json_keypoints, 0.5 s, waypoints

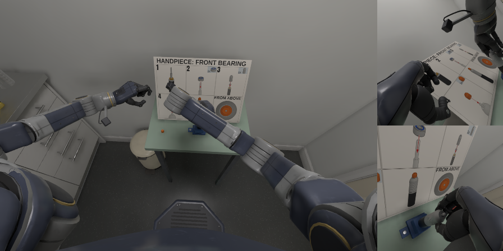R 496 -31 114, 1 0 -100, 59 -81 0, 13, tips 7 33 123, 21 64 125, 4 58 123, -12 59 122, -28 61 110. L 559 203 162, 37 -60 -70, -37 60 -71, 16, tips 17 -25 107, 17 -69 108, 6 -44 74, -10 -40 66, -21 -39 60. Base. Head 3 58. Camera 101 4 693, 52 2 -85, 5 -100 0
{"right": {"points": [495.7, -30.9, 234.1, 486.7, -17.8, 114.0, 506.0, -44.4, 114.2], "thumb": [7.5, 32.9, 122.5], "index": [20.7, 63.6, 125.1], "middle": [3.9, 58.0, 123.1], "ring": [-12.5, 59.0, 121.5], "little": [-27.6, 60.9, 109.5]}, "left": {"points": [514.1, 275.0, 246.8, 552.4, 213.3, 149.5, 565.7, 191.7, 175.2], "thumb": [17.5, -25.0, 106.6], "index": [17.1, -68.7, 107.8], "middle": [6.4, -43.6, 74.0], "ring": [-9.9, -39.8, 66.4], "little": [-21.0, -39.4, 59.9]}, "base": [0.0, 0.0, 0.000], "head": [0.048, 1.018]}

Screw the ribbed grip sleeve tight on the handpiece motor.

{"right": {"points": [496.6, -30.3, 233.5, 491.4, -22.5, 113.5, 503.1, -38.8, 113.6], "thumb": [27.8, 62.9, 108.6], "index": [20.4, 43.2, 117.3], "middle": [3.9, 55.0, 122.1], "ring": [-12.5, 59.5, 121.9], "little": [-27.5, 61.7, 109.6]}, "left": {"points": [514.8, 275.3, 246.3, 553.0, 213.5, 149.1, 566.3, 191.9, 174.8], "thumb": [18.0, -25.3, 106.6], "index": [17.0, -68.8, 107.8], "middle": [6.4, -43.6, 74.2], "little": [-21.7, -39.5, 59.4]}, "base": [0.1, 0.1, 0.001]}
